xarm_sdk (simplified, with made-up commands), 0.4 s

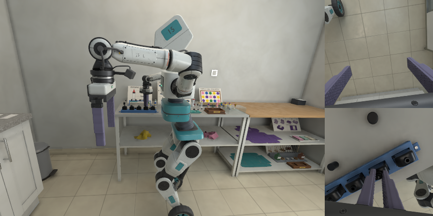R 259 -380 76, 0 0 -100, -80 60 0, 15. L 386 600 245, 0 0 -100, 0 100 0, 128. Base. Camera 254 1079 469, -11 -96 -28, -99 10 4
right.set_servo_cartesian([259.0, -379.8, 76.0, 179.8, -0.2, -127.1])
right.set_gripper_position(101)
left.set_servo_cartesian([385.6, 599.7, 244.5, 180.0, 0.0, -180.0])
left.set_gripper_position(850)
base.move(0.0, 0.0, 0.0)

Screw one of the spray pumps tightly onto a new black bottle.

right.set_servo_cartesian([259.8, -379.3, 76.0, 179.9, 0.1, -127.6])
right.set_gripper_position(214)
left.set_servo_cartesian([385.8, 599.7, 244.3, 180.0, 0.0, -180.0])
